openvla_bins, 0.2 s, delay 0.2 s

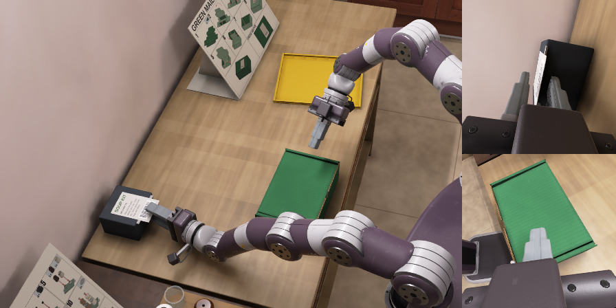R 227 -27 1776, -39 91 12, -80 -40 46, 0. L -211 158 1772, -83 -36 42, 9 66 75, 28. Base. Camera 1489, -7 -66 -75

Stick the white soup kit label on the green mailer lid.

128 128 128 128 128 128 0 128 128 128 128 128 128 76 128 128 128
